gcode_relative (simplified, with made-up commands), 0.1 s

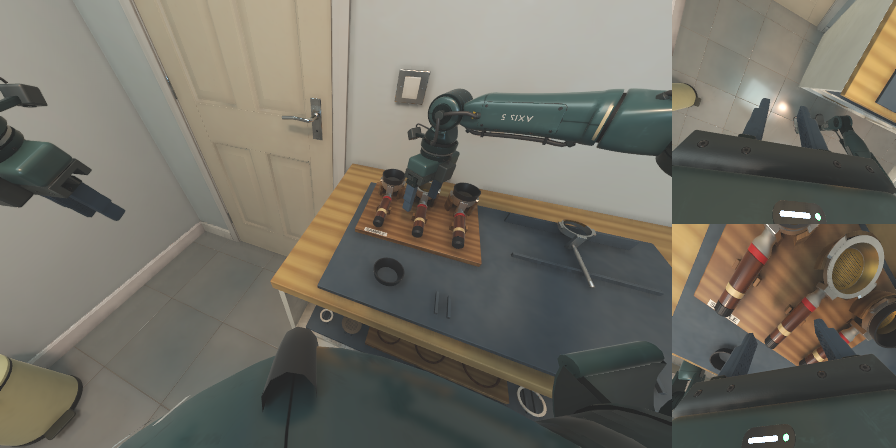R 520 -284 110, 0 0 -100, 42 -91 0, 81. L 428 318 226, 29 -9 -95, -30 -95 0, 39. Base. Camera 110 -12 456, 71 -10 -70, -14 -99 0

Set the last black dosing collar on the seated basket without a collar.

T1 G91 G1 X-19.3 Y14.9 Z-0.5 A0.0 B0.4 C-0.6 S80.8
